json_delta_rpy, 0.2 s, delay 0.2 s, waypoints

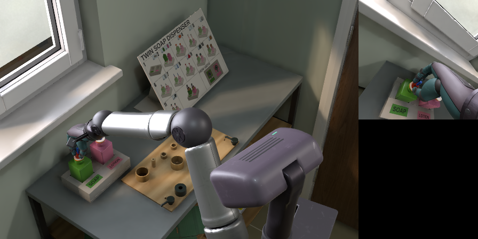R 676 -186 151, 11 4 -99, 95 -31 9, 11, tips 15 33 124, 24 57 125, 6 61 125, -10 43 56, -22 42 51. Base. Camera -155 716 1354, 34 -66 -67, -89 -45 -1

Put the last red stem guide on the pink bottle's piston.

{"arm": {"position": {"x": -15.6, "y": -20.1, "z": 45.1}, "rotation": {"roll": -0.3, "pitch": -1.0, "yaw": 0.0}, "grip": 0.22, "thumb": {"thumb_x": 0.0, "thumb_y": -4.9, "thumb_z": 1.0}, "index": {"index_x": 0.0, "index_y": 7.8, "index_z": 0.0}, "middle": {"middle_x": 0.0, "middle_y": 3.5, "middle_z": 0.0}, "ring": {"ring_x": 0.0, "ring_y": -2.7, "ring_z": 5.2}, "little": {"little_x": 0.5, "little_y": -1.6, "little_z": 4.6}}, "base": {"forward": -0.8, "left": -0.6, "turn_left": 0.0}}
